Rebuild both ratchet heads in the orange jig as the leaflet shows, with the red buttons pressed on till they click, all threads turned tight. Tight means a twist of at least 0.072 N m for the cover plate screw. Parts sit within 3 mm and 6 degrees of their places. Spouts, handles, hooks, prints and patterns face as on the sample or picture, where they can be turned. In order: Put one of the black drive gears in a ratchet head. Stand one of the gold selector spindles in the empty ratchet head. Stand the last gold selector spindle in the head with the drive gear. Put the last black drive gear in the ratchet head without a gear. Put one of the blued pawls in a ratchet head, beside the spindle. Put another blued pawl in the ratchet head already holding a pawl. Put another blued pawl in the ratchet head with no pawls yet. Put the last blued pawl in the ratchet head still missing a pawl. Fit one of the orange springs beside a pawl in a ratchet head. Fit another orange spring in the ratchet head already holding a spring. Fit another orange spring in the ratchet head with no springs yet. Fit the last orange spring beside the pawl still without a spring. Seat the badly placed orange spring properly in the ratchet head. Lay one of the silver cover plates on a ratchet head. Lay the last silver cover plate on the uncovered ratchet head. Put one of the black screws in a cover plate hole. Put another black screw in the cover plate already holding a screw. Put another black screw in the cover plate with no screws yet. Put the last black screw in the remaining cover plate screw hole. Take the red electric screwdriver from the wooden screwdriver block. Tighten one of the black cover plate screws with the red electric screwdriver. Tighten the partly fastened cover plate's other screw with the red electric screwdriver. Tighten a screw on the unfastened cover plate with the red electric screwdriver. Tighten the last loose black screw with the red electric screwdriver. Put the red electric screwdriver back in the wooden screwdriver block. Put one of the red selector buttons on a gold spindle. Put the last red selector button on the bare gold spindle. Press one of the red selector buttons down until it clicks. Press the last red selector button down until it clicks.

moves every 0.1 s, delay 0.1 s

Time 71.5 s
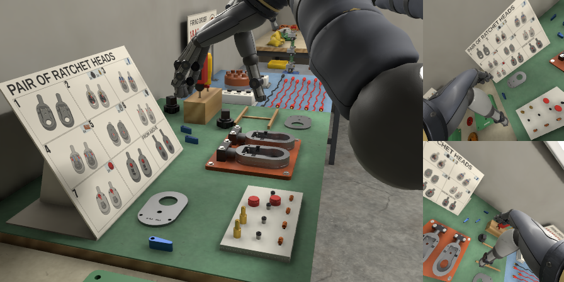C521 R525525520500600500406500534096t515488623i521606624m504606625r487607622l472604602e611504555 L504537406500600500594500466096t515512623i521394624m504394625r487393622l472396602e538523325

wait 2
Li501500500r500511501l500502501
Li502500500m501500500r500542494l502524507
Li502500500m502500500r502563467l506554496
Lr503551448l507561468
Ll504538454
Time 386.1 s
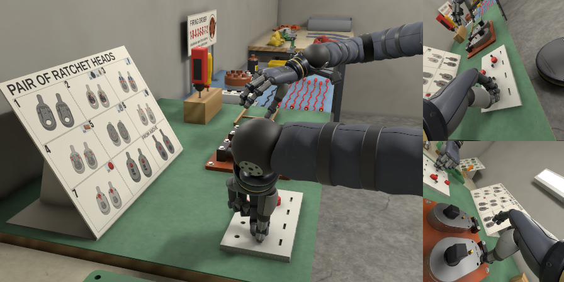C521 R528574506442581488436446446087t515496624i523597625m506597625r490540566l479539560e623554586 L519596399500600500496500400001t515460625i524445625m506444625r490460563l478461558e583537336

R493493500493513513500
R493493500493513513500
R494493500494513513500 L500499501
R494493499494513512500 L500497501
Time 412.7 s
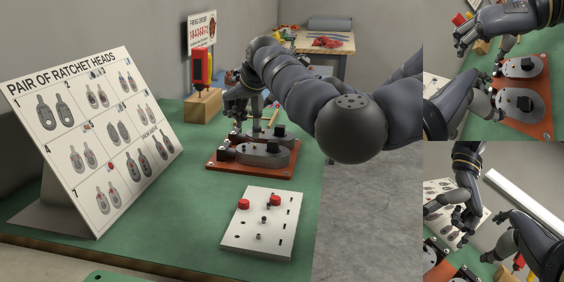C521 R520566506413548506451413489087t515496624i523597625m506597625r490540566l479539560e629591560 L521581483503600503538502407048t515495622i515407626m506457574r490460566l478461560e547546382

L497500498506486494500t501490486i501513483
L498500498506486494500t501489491i501511486
L498500498506486494500t501489496i502510491
L498500498506486493500t501488499i501510498
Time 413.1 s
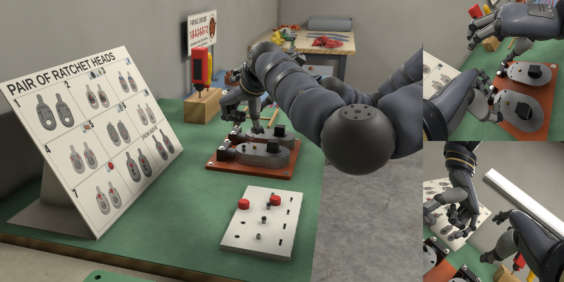C521 R520566506413548506451413489087t515496624i523597625m506597625r490540566l479539560e629591560 L520581483511599514556505418026t516481607i516423609m506457574r490460566l478461560e549549379

L499500498506486493500t501491500i501512500e504502492
L499500498506486494500i501510500
L499501498506486494500i501505500
L498501497506486493500t500501500
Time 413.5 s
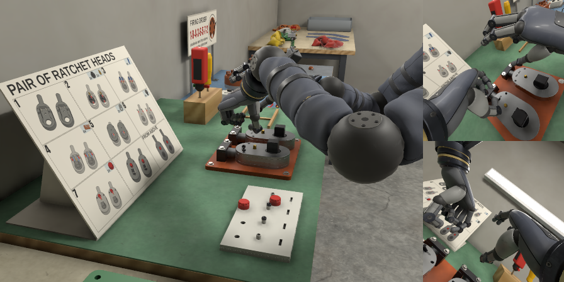C521 R520566506413548506451413489087t515496624i523597625m506597625r490540566l479539560e629591560 L519581483516595525573506432009t518470607i518436608m506457574r490460566l478461560e551550376

L498501497506486493500t499505499i500502499m500500499r500500498l500500499
L499501498506486494500t500501500i500501500m500499500r499500500l501500500
L499500498506486494500t500500499i500501499
L499501498506487494500t500498500i500501500m500500499r500499499l500500499
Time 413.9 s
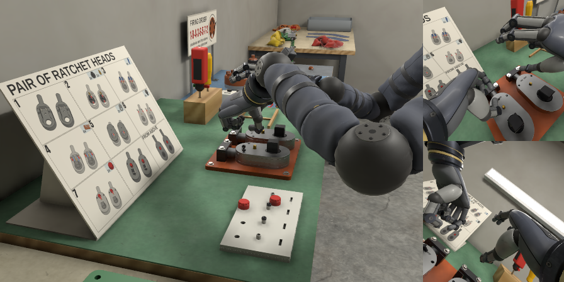C521 R520566506413548506451413489087t515496624i523597625m506597625r490540566l479539560e629591560 L519581482519591538586503449011t517473607i518437608m506457574r490460565l479461559e553553374

L499502498505489495500m500500501r500499500l500501500
L500508499503493497500t500499500m500500499r500500499l500500499
L500514500501496498500t500497500m500500501r500500501l500500501
L500516500t500499500i500501500m500500499r500501500l501500500
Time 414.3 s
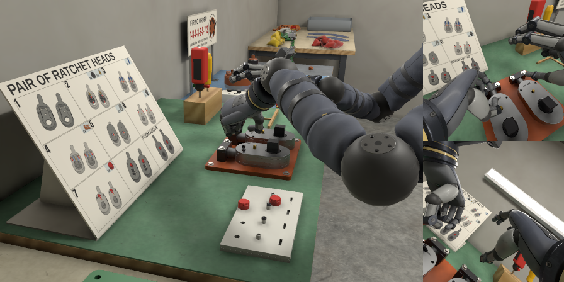C521 R520566506413548506451413489087t515496624i523597625m506597625r490540566l479539560e629591560 L519583482519587546592500462009t517471606i518438608m506456573r490460565l479461559e554557373

L500512500t500498500i500499500m500500501r500500501l500500501
L500507500
hold
hold
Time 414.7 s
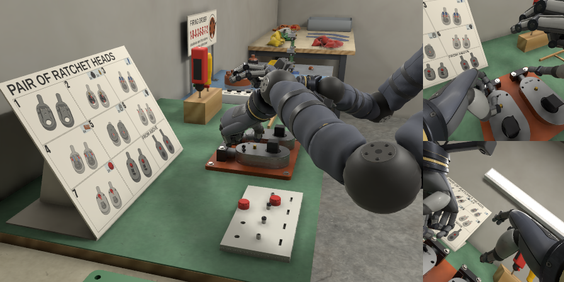C521 R520566506413548506451413489087t515496624i523597625m506597625r490540566l479539560e629591560 L518588482519587546593500462007t517469606i518437608m506457574r490460566l478461560e555558373

Li500501500
L501500500
L501504500
L500508499501500500500
L500508499
